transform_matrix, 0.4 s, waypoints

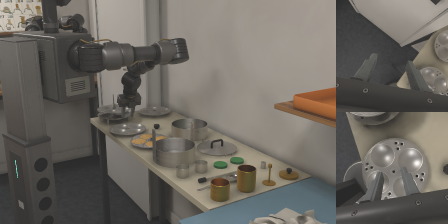R 401 -61 890, 15 37 -92, 92 -38 0, 36. L 540 395 1077, 42 6 -91, 14 -99 0, 60. Base. Camera -838 -1536 1455, 69 66 -28, 69 -72 -1
right matrix: 0.354 0.923 0.150 0.401 0.848 -0.384 0.366 -0.061 0.395 -0.002 -0.919 0.890; gripper: 0.036
left matrix: 0.898 0.140 0.418 0.540 0.127 -0.990 0.057 0.395 0.422 0.002 -0.907 1.077; gripper: 0.060
base: 0.000 0.000 0.000

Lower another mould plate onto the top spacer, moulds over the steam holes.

right matrix: 0.354 0.923 0.150 0.403 0.848 -0.384 0.365 -0.054 0.394 -0.002 -0.919 0.833
left matrix: 0.897 0.138 0.420 0.539 0.126 -0.990 0.057 0.394 0.424 0.002 -0.906 1.077
